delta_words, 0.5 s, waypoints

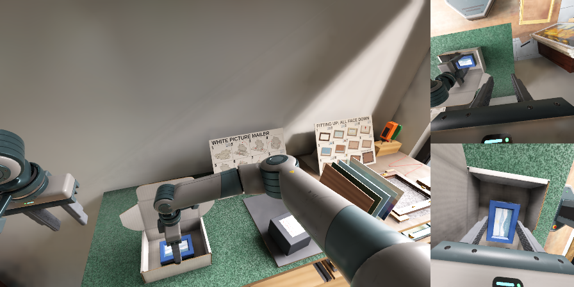R -142 718 413, 1 100 0, 27 -1 -96, 79. L -367 432 314, -7 97 25, -96 0 -27, 50. Base. Camera 762, 0 53 85, 100 0 0

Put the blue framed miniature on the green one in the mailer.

R down 9 near 1 tipaway 0 open 11 L right 0 tipaway 0 B500500500
